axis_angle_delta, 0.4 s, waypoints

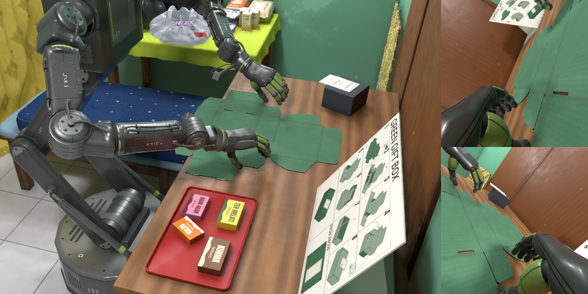R 540 -173 830, 31 27 -91, 67 62 41, 58, tips 15 11 125, 21 84 125, 4 84 125, -12 85 122, -27 87 109. L 537 177 828, 51 14 -85, -74 57 -34, 60, tips 16 -10 125, 21 -84 126, 4 -85 125, -12 -85 122, -27 -87 109. Base. Camera 750 -1243 1615, -22 79 -57, 96 28 2

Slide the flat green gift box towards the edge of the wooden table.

right position: -4.6 0.0 -0.5; rotation: 0.51 0.86 0.00 0.5; gripper: 7.6; thumb: 0.4 -1.5 -0.1; index: 0.0 0.3 0.0; middle: 0.0 0.3 0.0; ring: 0.0 0.3 0.0; little: 0.0 0.2 0.0
left position: -4.3 0.0 -0.3; rotation: -0.48 0.79 0.37 0.5; gripper: 7.2; thumb: 0.4 1.0 0.0; index: 0.0 -0.3 0.0; middle: 0.0 -0.2 0.0; ring: 0.0 -0.3 0.0; little: 0.0 -0.2 0.0
